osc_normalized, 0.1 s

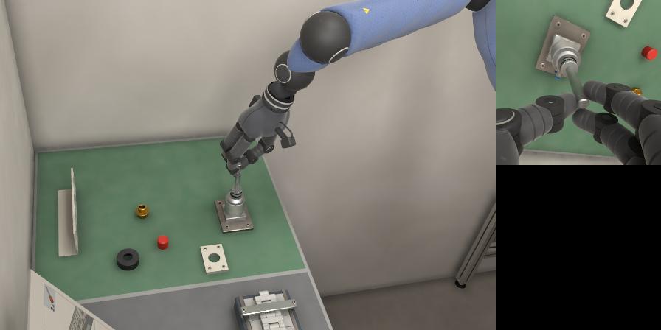R 717 -356 162, 31 4 -95, 61 76 23, 0, tips 0 -12 176, 15 14 178, -15 5 175. Base. Camera 522 580 1007, 14 -73 -66, -96 -26 9

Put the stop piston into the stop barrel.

[-0.003, -0.001, -0.015, 0.000, 0.000, 0.000, 1.00, 0.000, 0.000, 0.000, 0.000, 0.000, 0.000, 0.000, 0.000, 0.000, 0.000, 0.000, 0.000]
